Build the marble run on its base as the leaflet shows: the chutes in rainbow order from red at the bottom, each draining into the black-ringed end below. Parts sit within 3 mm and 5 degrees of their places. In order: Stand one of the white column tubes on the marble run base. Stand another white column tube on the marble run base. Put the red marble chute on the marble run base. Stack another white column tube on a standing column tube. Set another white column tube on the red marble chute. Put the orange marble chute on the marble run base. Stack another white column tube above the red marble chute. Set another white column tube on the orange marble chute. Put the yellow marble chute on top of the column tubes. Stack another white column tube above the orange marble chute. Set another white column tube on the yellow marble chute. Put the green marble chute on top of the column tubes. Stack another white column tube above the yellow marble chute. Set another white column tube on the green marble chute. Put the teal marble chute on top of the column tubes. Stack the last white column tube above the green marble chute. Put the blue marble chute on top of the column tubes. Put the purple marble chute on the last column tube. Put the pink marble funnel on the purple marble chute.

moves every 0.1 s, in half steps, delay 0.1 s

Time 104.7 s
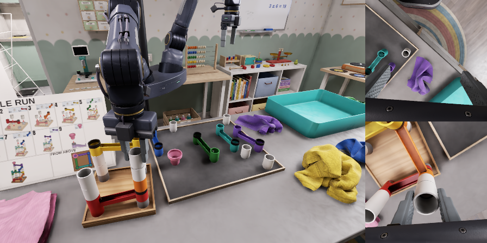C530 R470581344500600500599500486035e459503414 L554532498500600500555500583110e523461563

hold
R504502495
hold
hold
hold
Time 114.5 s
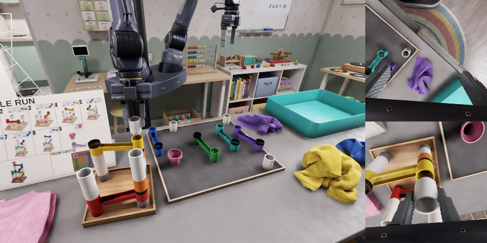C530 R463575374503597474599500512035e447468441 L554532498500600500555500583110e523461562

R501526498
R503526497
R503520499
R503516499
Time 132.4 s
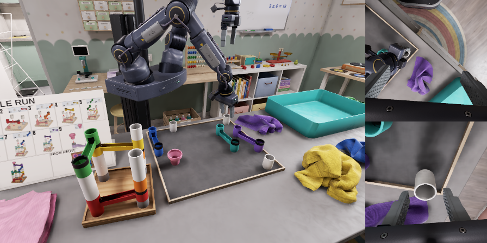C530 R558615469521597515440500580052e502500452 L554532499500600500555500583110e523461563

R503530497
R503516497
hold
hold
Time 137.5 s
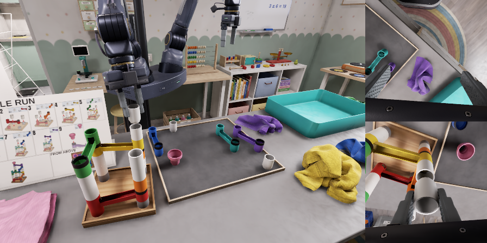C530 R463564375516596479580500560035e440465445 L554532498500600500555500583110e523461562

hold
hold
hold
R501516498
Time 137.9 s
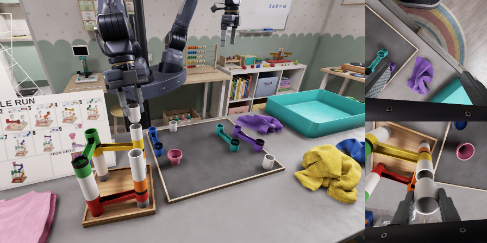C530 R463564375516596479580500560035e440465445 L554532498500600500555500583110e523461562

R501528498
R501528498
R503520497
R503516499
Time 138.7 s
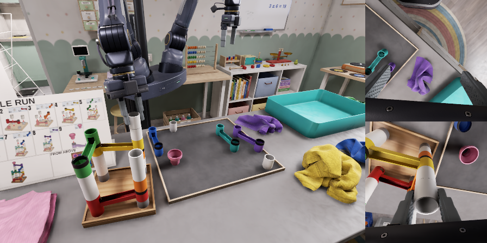C530 R463571375516596479580500560035e442467442 L554532498500600500555500583110e523461562

hold
R503502499500500500513
hold
hold
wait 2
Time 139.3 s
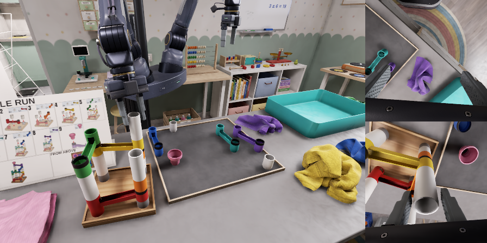C530 R463571375516596479580500560048e442467442 L554532498500600500555500583110e523461562

hold
R503488497
R503464497
R509440499
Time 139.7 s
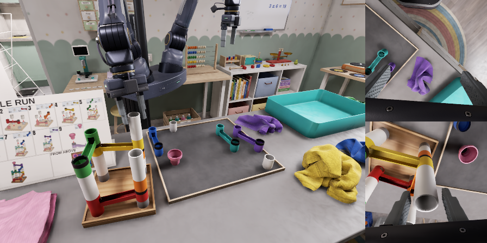C530 R463567375516596479580500560048e441466444 L554532498500600500555500583110e523461562

R521422501
R546432502498498499504
R580464503496494499500
R600498504497492497500
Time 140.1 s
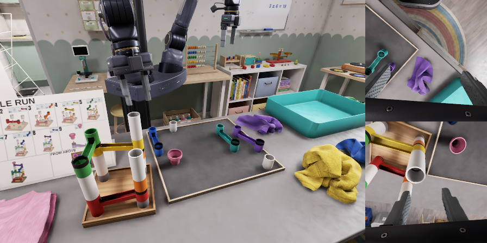C530 R470554376517596478579500561048e438463449 L554532498500600500555500583110e523461562

R605522504497492497500
R599536503495492496500
R598544505495492496500
R594546504495492496500
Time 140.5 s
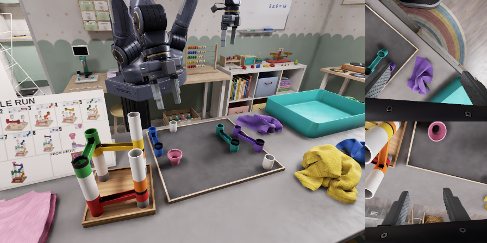C530 R492560377521595477575500566052e448466446 L554532498500600500555500583110e523461562

R596550505493492495500
R596550505493492495500
R594548504495492496500
R594548504496492494500
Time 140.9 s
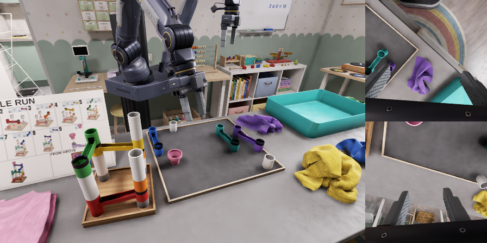C530 R515571379526593474570501571052e464474441 L554532498500600500555500583110e523461562

R596550505496492494500
R597550503495492496500
R599552503495492496500
R598552505496492494500
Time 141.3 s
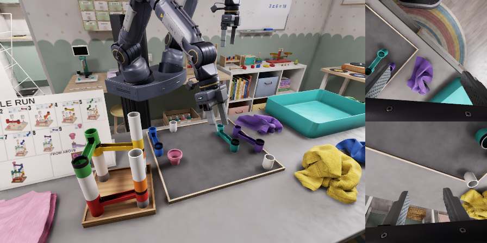C530 R533581381530592473566500575052e475481439 L554532498500600500555500583110e523461563

R596550505496492494500
R599550503496492494500
R600552504495492496500
R597550503495492496500
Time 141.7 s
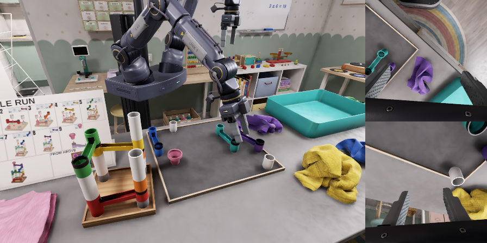C530 R556593383535589472561500579052e491498438 L554532498500600500555500583110e523461563

R599552503496490494500
R597552501496492494500
R598552499496492494500
R582550497498494495500
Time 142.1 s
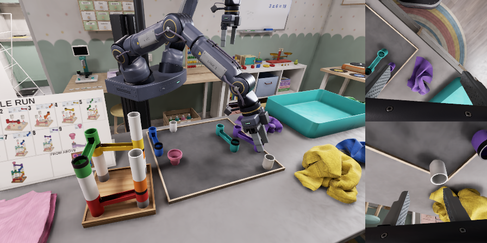C530 R574602385540587472557500582052e499512438 L554532498500600500555500583110e523461563

R555550494499496497500
R531536492
R515518493
hold
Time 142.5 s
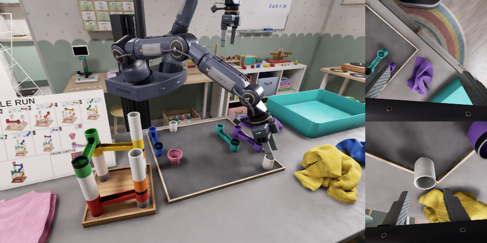C530 R583610385542586473554500584052e504529439 L554532498500600500555500583110e523461563

hold
R509506493
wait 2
R509508493
hold
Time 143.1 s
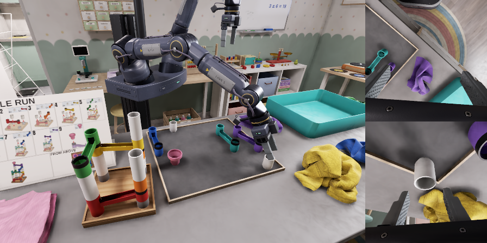C530 R583610385542586473554500584052e504529439 L554532498500600500555500583110e523461563

hold
hold
R509524493
R509542493
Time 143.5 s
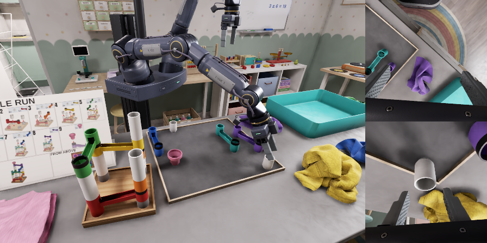C530 R583611385542586473554500584052e504529439 L554532498500600500555500583110e523461563

R509548493
R509542493
R511530493
R511518493
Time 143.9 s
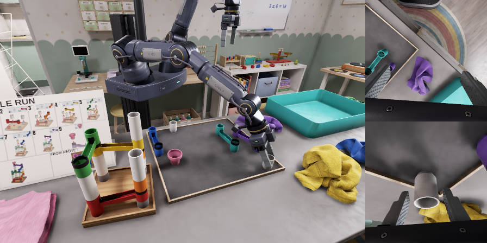C530 R582620386542586473554500584052e504536438 L554532498500600500555500583110e523461563

R510510491
hold
hold
R512506491500500500478
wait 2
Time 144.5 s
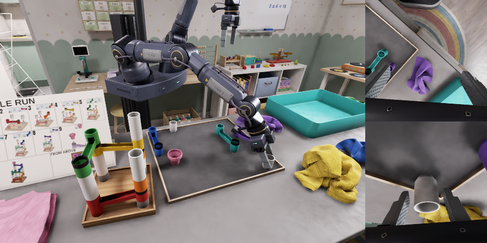C530 R582621385542586473554500584052e504537438 L554532498500600500555500583110e523461563

hold
hold
hold
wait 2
R509480493
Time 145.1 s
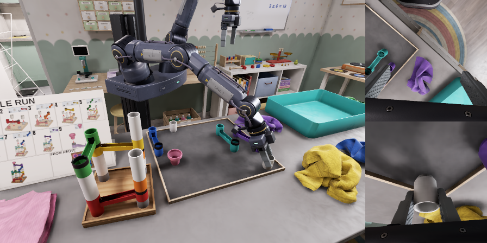C530 R582621385542586473554500584034e504538438 L554532498500600500555500583110e523461563

R506450494
R498422493
R481412493
R450420491
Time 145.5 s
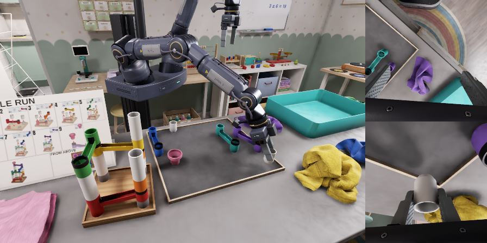C530 R581610385543586472554500584034e503527438 L554532498500600500555500583110e523461563

R421442489
R405450485501502503500
R405458485501502503500
R404458485
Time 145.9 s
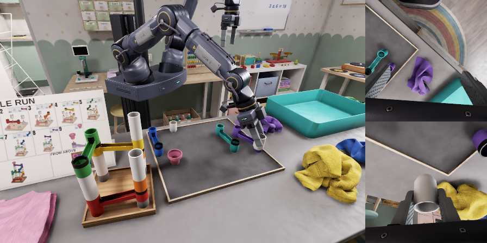C530 R565595384543586472555500584034e493504436 L554532498500600500555500583110e523461563

R403456486501502503500
R407458488
R404456485500502500500
R405458485500502500500
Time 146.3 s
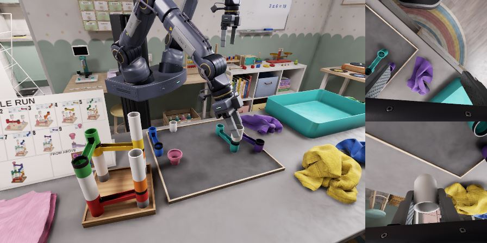C530 R544584381542586472556500583034e477487434 L554532498500600500555500583110e523461563

R407456486e398424525
R407456486501502503500e396430529
R407456486e389438530
R404454485500502500500
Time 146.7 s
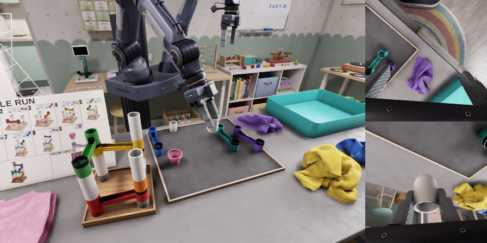C530 R522574378542586471557500582034e460476435 L554532498500600500555500583110e523461562

R405454487
R407454488
R405454485501502503500
R405454485
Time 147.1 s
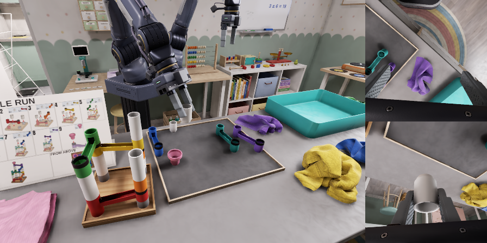C530 R501563376542586471558500582034e442469439 L554532498500600500555500583110e523461562

R407456488500502500500
R405458487500502500500
R405462487
R399468485500502500500
